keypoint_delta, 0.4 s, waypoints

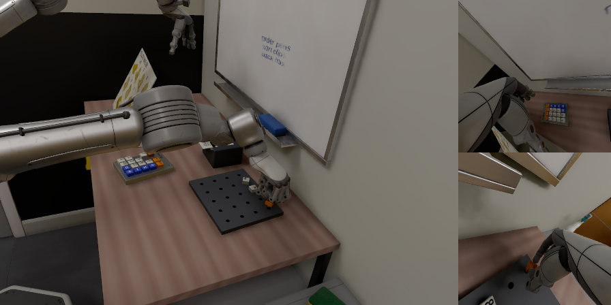R 162 574 710, -3 100 -3, 79 0 -61, 5, tips 17 36 122, 19 66 124, 7 47 72, -11 45 64. L -140 266 1131, 0 100 0, -38 0 -92, 104, tips 9 10 133, 25 -112 135, 6 -113 135, -11 -113 131. Base. Camera 1379, 4 51 86, 100 -8 0

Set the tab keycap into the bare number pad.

R425463541507500488508500513t501504499i501496498m500500500r500500500 L499499500501501500501501500 B500500500
